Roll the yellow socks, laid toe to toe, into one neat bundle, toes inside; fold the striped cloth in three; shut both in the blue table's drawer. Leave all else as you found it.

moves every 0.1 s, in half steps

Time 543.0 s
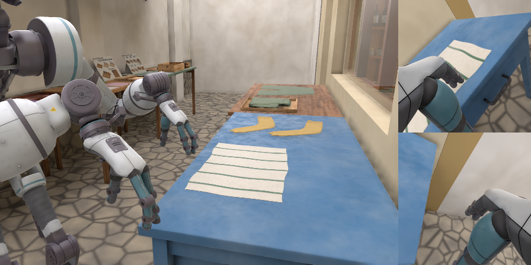C517 R463596407500600500576500435119t521486652i530630654m506630655e348574365 L478604532500600500424500565119t521513652i530370654m506370654e397593635

hold
R500492500e501516514 L502494500e508468519
R502472498e501536540 L502476498e517432536
R502452500498500498500e503536560 L502456498498500498500e515420531
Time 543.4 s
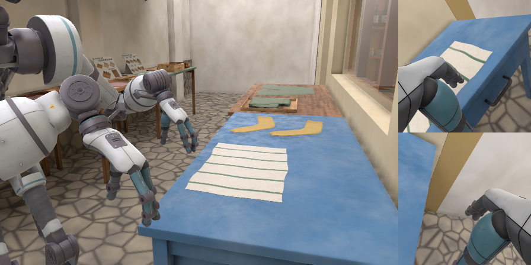C517 R463592406500600501576500435119t521486652i530630654m506630655e348577368 L478601532500600500424500565119t521513652i530370654m506370654e399587638

R500440500e504526569 L500444498e509436515
R498442500e506518571 L500442500e506450504
R498450500e506512571 L500446500e508454501
R500468502e500510572 L500462502e502458502
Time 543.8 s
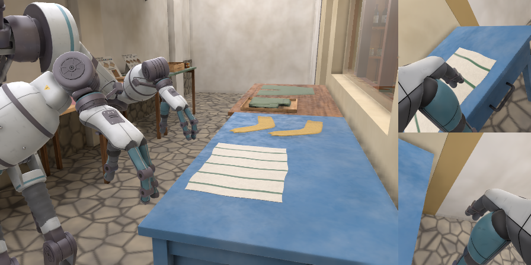C517 R463580406501600500576499435119t521486652i530630654m506630655e349581382 L478590532501600499424501565119t521513652i530370654m506370654e401575640

R498492502500500502500e492516574 L498484502502500502500e494466501
R498508502e495522558 L496500502e494482501
R498512502500500502500e499518530
hold
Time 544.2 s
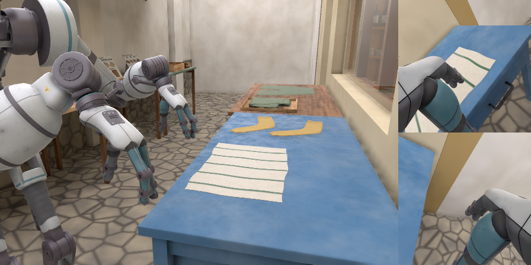C517 R462582407499600501576501435119t521486652i530630654m506630655e348585393 L477589532500600500424500565119t521513652i530370654m506370654e399571640

hold
hold
E498500
E482498
E453494
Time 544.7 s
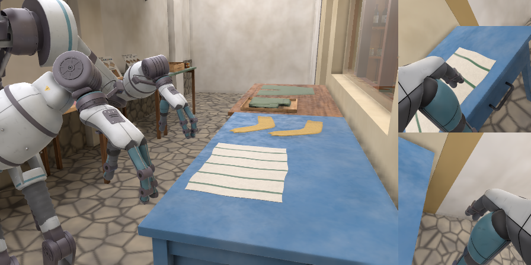C517 R463581407500600500576500435119t521486652i530630654m506630655e348585393 L478589532500600500424500565119t521513652i530370654m506370654e400571640

E417489
E387484
E371482
E372482
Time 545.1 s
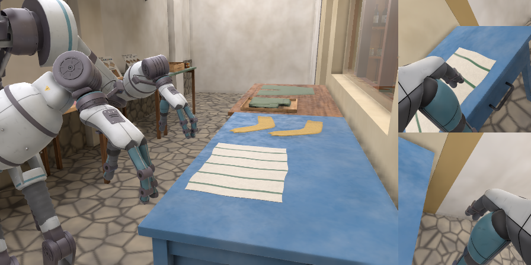C517 R463581407500600500576500435119t521486652i530630654m506630655e348585393 L478589532500600500424500565119t521513652i530370654m506370654e400571640

E391485
E425490
hold
hold
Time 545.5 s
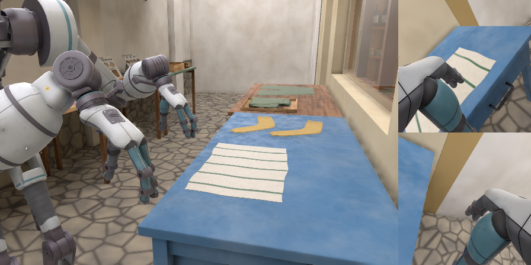C517 R463581407500600500576500435119t521486652i530630654m506630655e348585393 L478589532500600500424500565119t521513652i530370654m506370654e400571640

hold
hold
hold
hold
R464498476500488500500t500501500i500499500m500499500 L508496467500518506500t500499500i500501500m500501500
